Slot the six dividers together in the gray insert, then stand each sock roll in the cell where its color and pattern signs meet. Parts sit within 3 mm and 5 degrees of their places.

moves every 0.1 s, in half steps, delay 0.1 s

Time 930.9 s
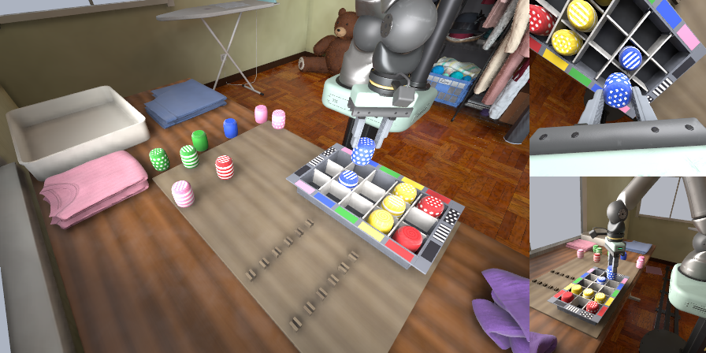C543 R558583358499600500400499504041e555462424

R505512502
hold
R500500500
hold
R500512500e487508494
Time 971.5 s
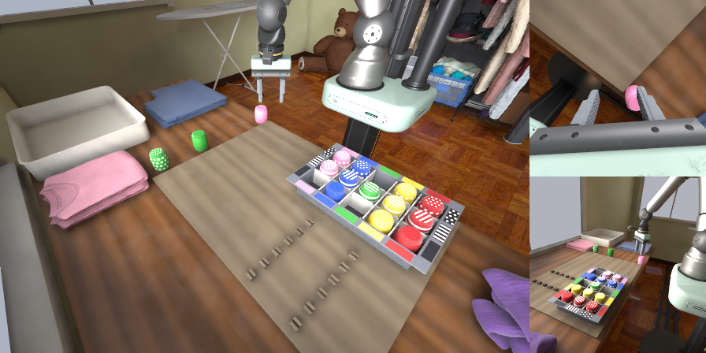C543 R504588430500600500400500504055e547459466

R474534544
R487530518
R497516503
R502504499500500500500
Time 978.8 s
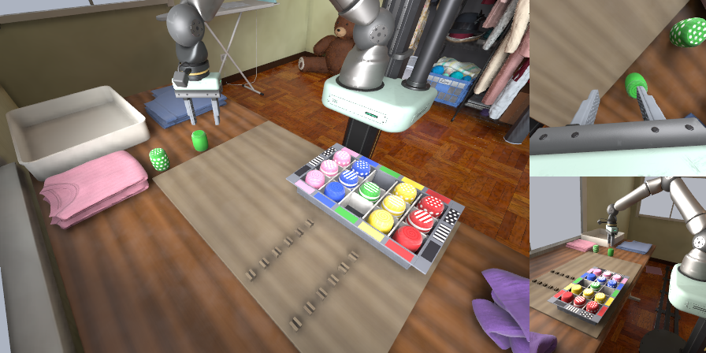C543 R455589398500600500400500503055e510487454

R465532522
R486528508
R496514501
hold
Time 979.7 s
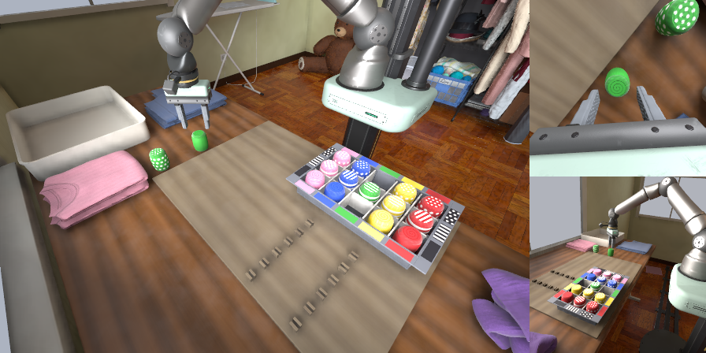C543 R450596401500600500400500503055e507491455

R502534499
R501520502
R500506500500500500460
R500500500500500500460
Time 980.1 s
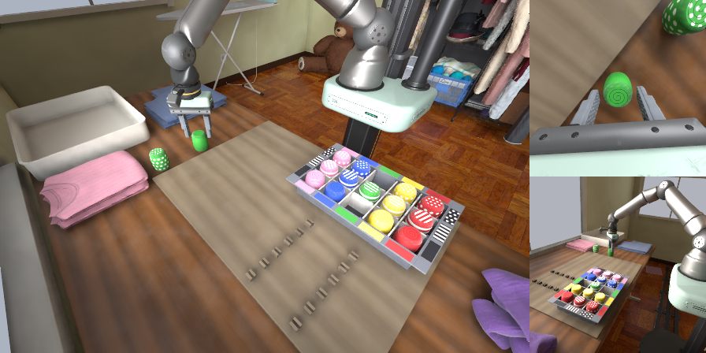C543 R450603401500600500400500504055e504495455

R500500500500500500460
R500500500500500500490
R500496500500500500490
R500474500500500500490
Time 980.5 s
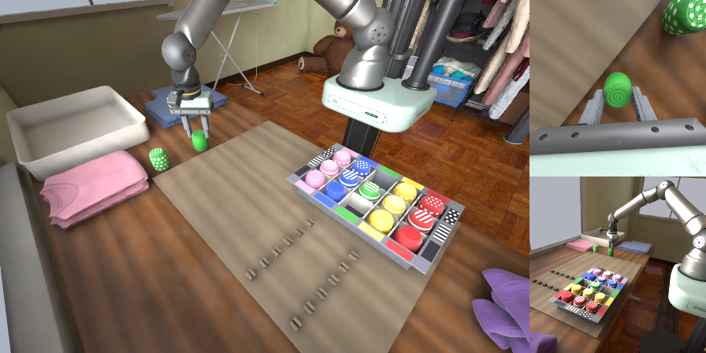C543 R450603401500600500400500504041e504495455

R500446500
R503416497
R512400491
R544422468
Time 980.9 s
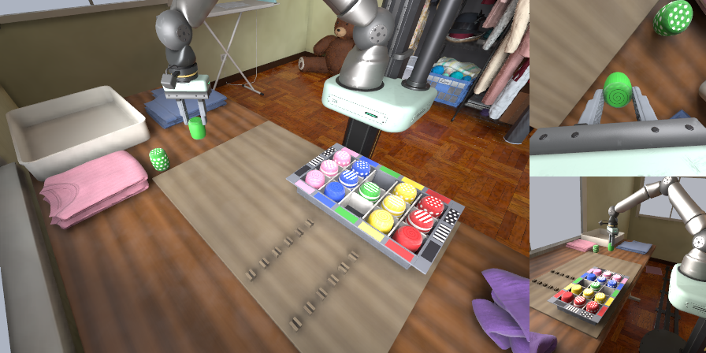C543 R451588400500600500400500504041e508489456

R575456444
R592482433e533466475
R598496431
R599500428
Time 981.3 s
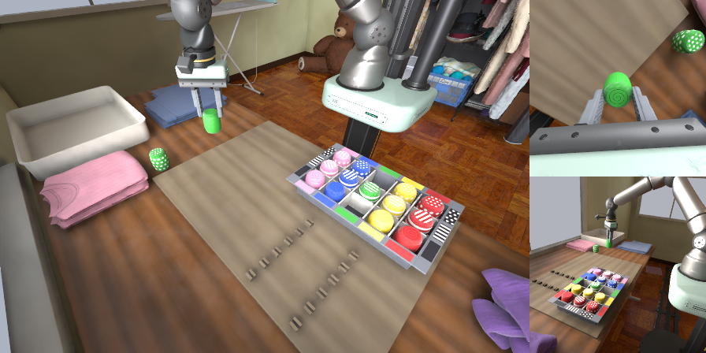C543 R468580388500600500400500504041e517480452

R599500428
R598500431
R597500429
R597500429e522492457
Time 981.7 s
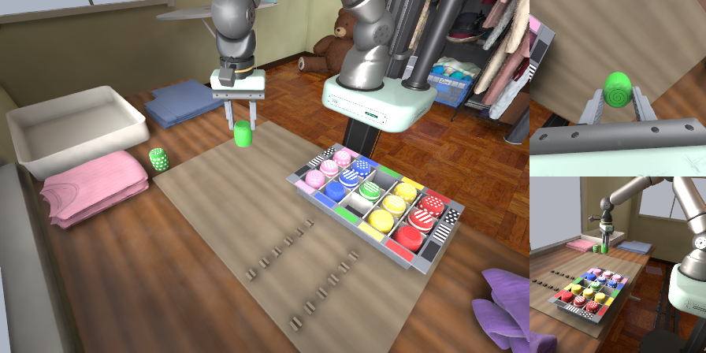C543 R492580370500600500400500504041e525474440

R597500429e520496458
R597500429
R597500429
R597500429
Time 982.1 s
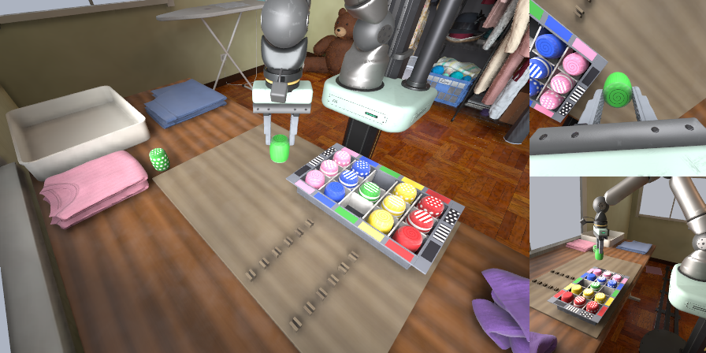C543 R511580356500600500400500504041e529473432

R597500429
R597500429
R596500431e522514445
R589506436
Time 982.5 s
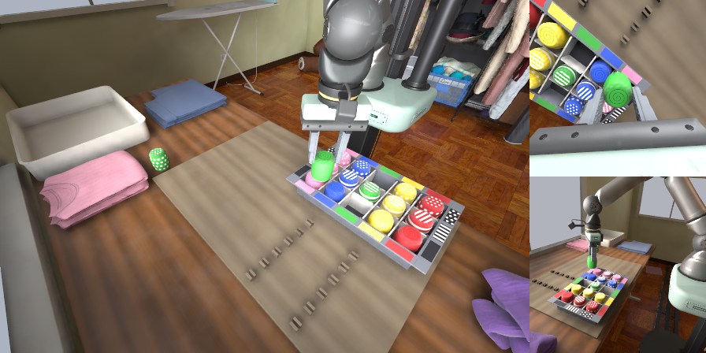C543 R533580340500600500400500504041e536474419

R577512443
R553524460
R529530480
R510520492
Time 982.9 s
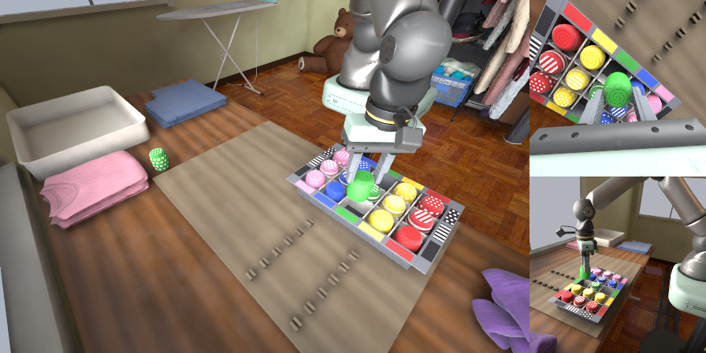C543 R548584330500600500400500504041e540478408

hold
hold
hold
hold
R500522500
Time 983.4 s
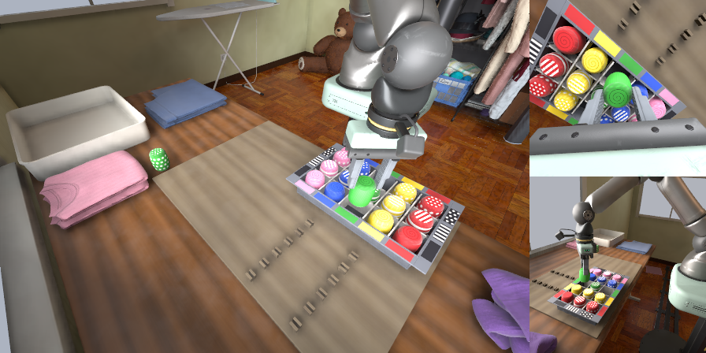C543 R548585329500600500400500504041e540480406

R502544499
R502554499
R501552502
R500540500
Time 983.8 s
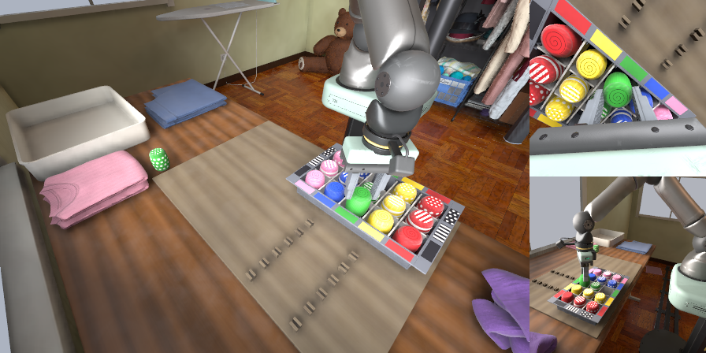C543 R549595329500600500400500504041e539483403

R500526500
R500514500
R500504500
hold
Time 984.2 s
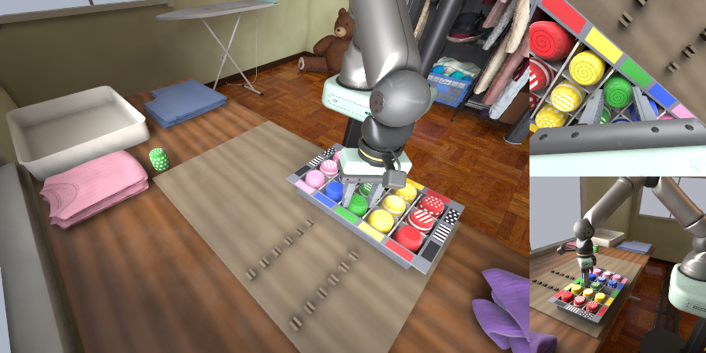C543 R549600329500600500400500504041e539486400

hold
R500500500500500500514
hold
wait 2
R500486500
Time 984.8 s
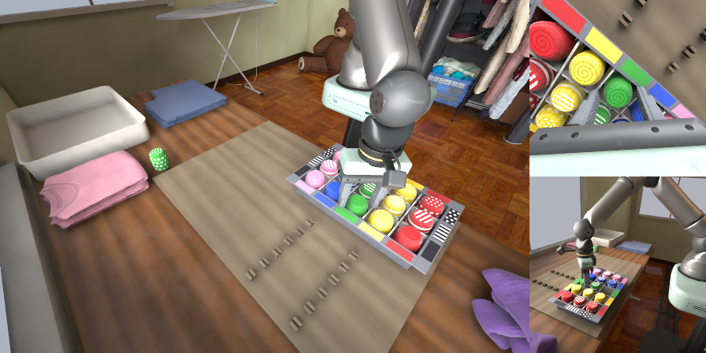C543 R549600329500600500400500504055e539486400

R500462500e498486518
R479448508
R444450521
R415462535
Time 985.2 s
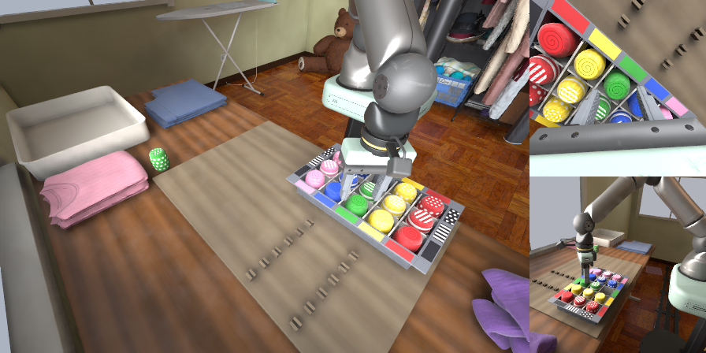C543 R547593330500600500400500504055e538483404

R398484541
R390498544
R387502545
R387500545e455512545
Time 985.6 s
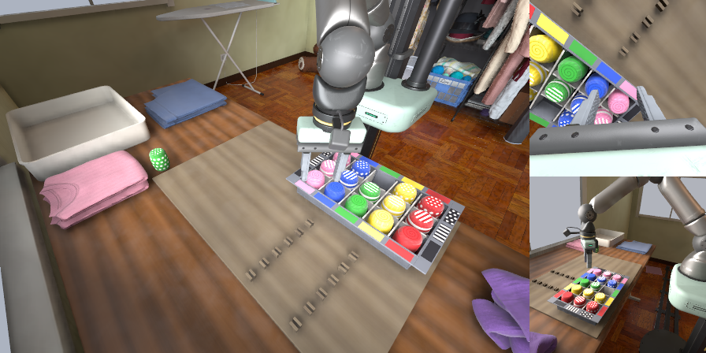C543 R525588339500600500400500504055e531480415

R389500545e454516543
R389500545
R389500545
R387500545
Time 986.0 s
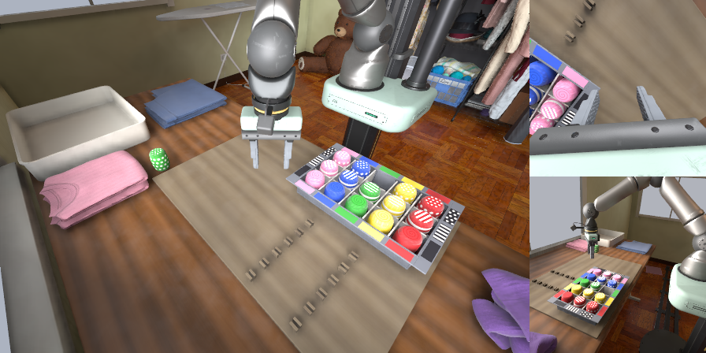C543 R497588350500600500400500504055e519485426

R389500545
R389502545
R389502545
R388500543e460542524
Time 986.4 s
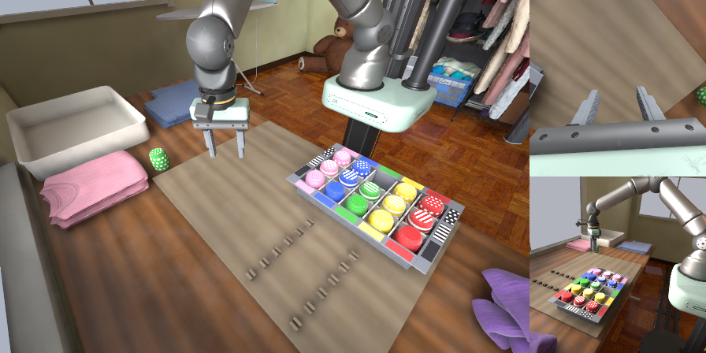C543 R475588359500600500400500504055e513489430

R388500543
R389500545
R389500545
R392504543
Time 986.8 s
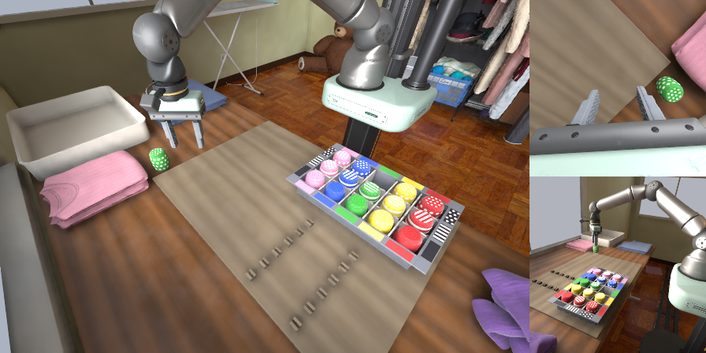C543 R450588369500600500400500504055e505500434

R398512541
R421524530
R455536517
R481530507
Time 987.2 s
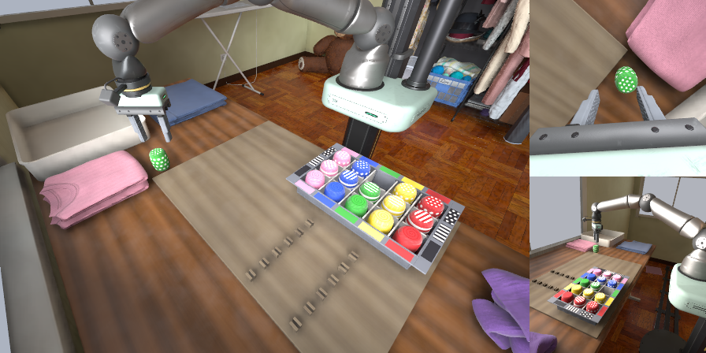C543 R428591378501600500400501504055e498515432

R494514502
hold
hold
hold
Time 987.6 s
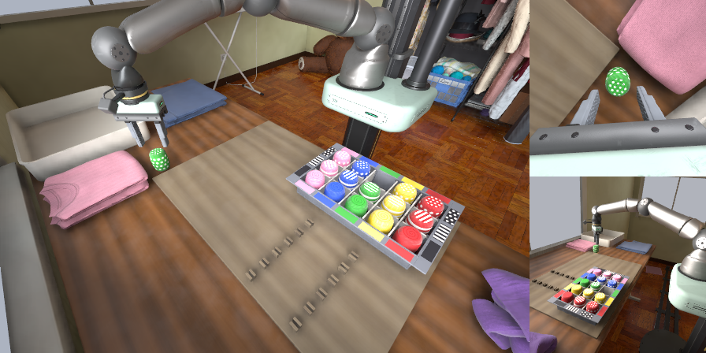C543 R426594379500600500400500504055e497519431

R499516498
R499534498
R499540498
R500532500
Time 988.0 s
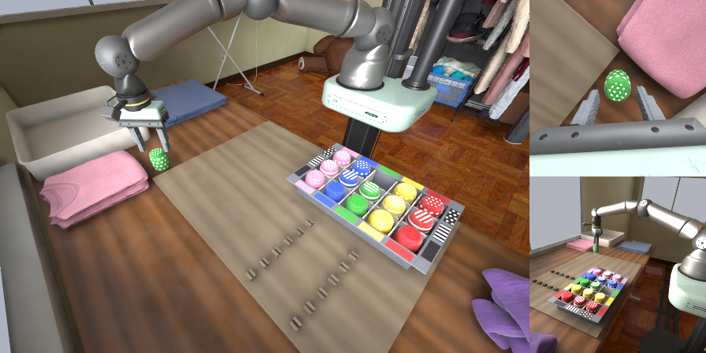C543 R426600378500600500400500504055e497522431

R500518500
R500506500500500500460
R500500500500500500460
R500500500500500500460
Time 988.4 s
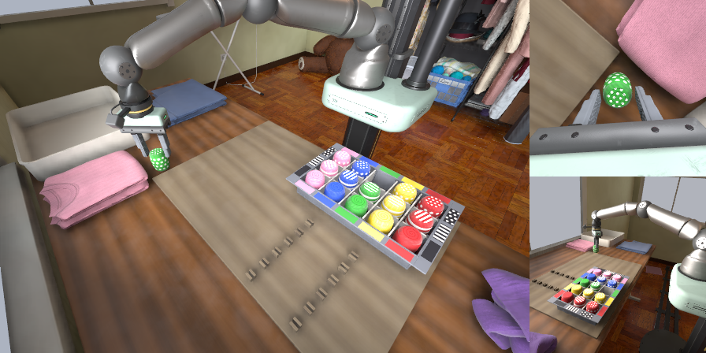C543 R426603378500600500400500504041e496523431

R500500500500500500490
R500496500500500500490
R500476500500500500490
R502448499
R504418499e510466509
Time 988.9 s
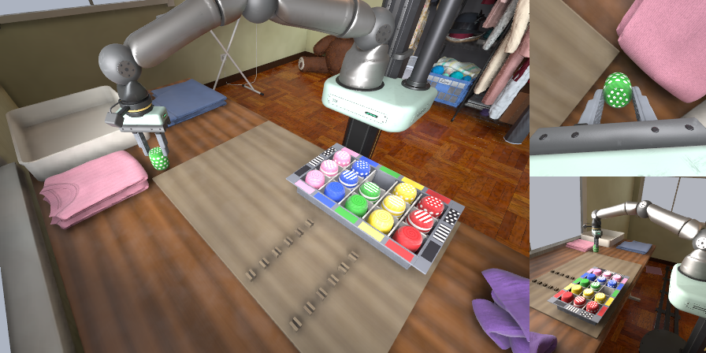C543 R426601378500600500400500504041e497522431

R514400497
R550420492
R587454482
R607480478
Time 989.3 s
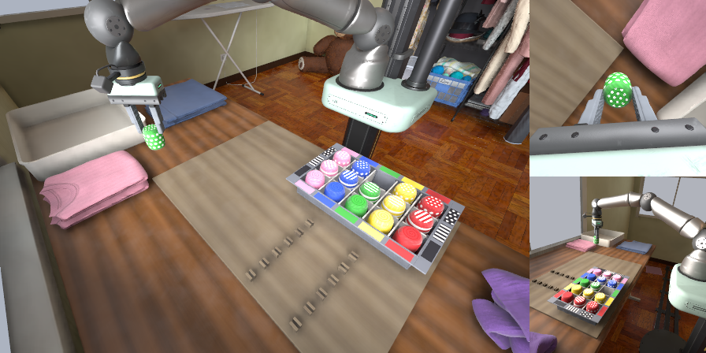C543 R431582377500600500400500504041e500509434

R617494475
R617500475
R617500475e538442511
R617500475
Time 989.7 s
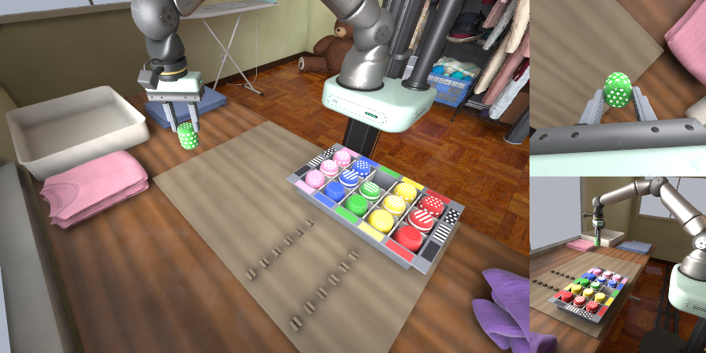C543 R456580372499600500400499504041e510491438

R617500475
R619500474
R615500476
R615500476
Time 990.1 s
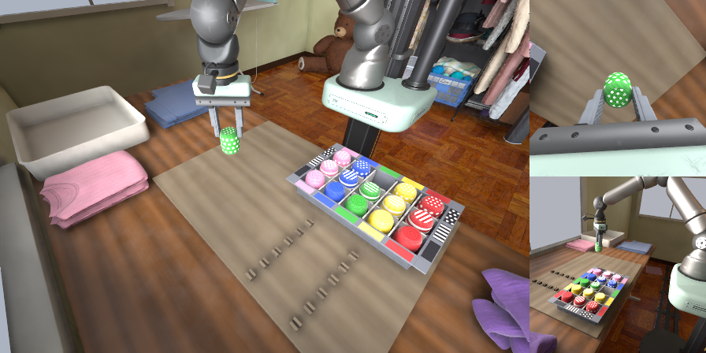C543 R482580366500600500400500504041e519479438

R617500475
R617500475e539474485
R615500476
R615500476
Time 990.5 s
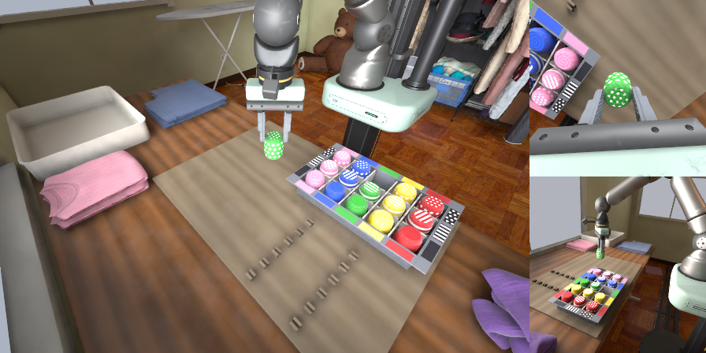C543 R509580361500600500400500504041e529472434

R616498473
R615500476
R615500476
R617500475
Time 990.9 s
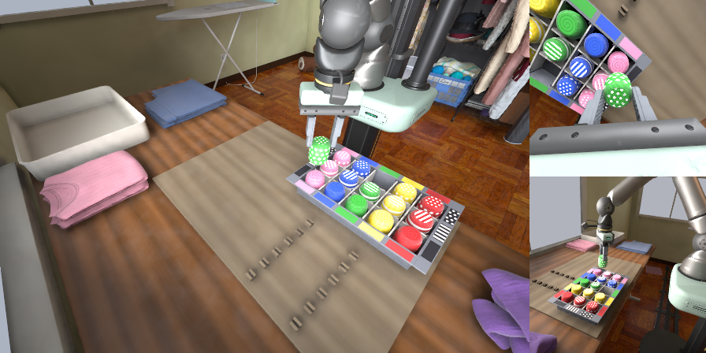C543 R534580355500600500400500504041e539468428

R615500476e534496470
R607506477
R591512480
R563522487
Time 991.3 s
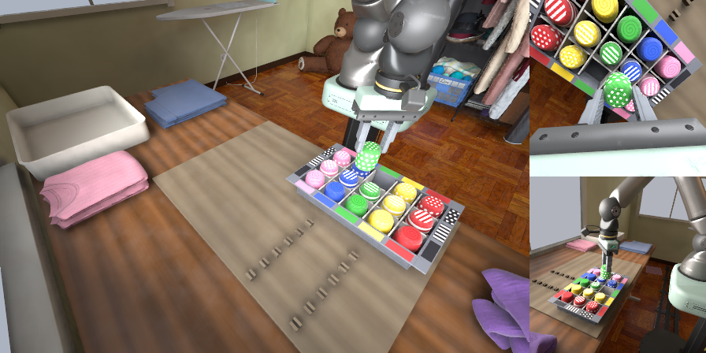C543 R560580350500600500400500504041e548467421

R534530494
R512520498
R502506499
hold
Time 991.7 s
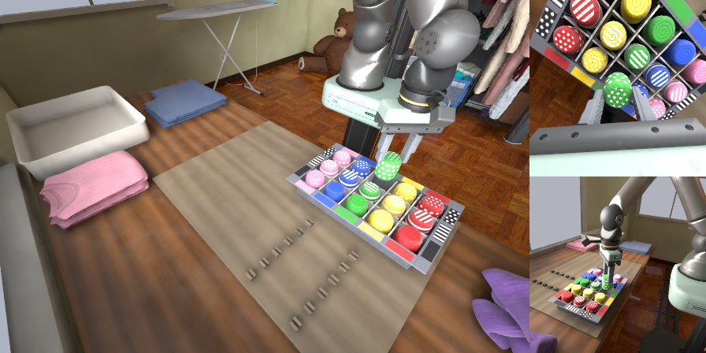C543 R569585348500600500400500504041e550468415

hold
R499522498
R499544498
R500554500
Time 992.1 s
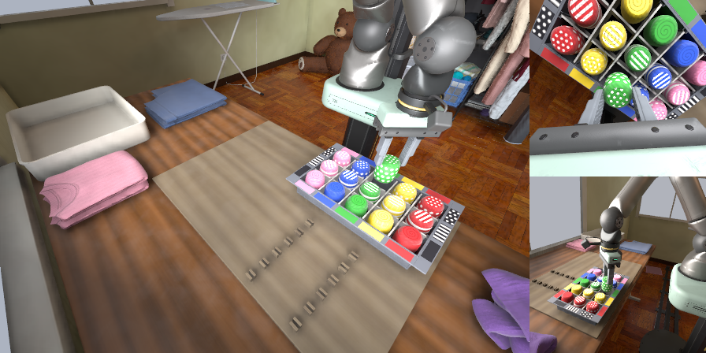C543 R569590348500600500400500504041e549471412

R501552502
R500540500
R500526500
R500512500
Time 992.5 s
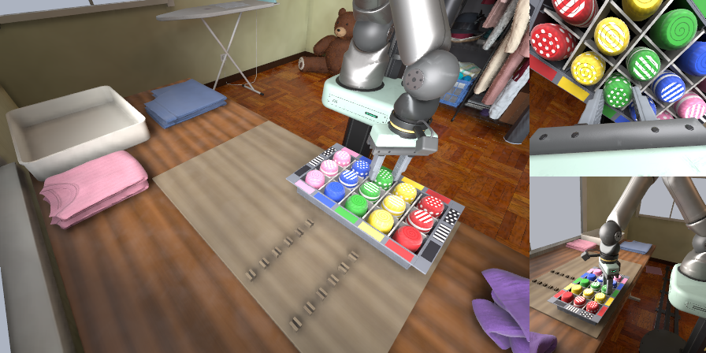C543 R569599348500600500400500504041e548474407

hold
hold
hold
R500502500498500501514
hold
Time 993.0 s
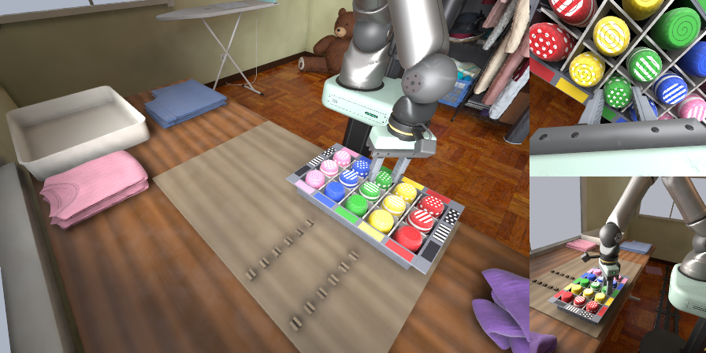C543 R569599348500600500400500504041e548475406

hold
R500500500
R500486500
R500462500
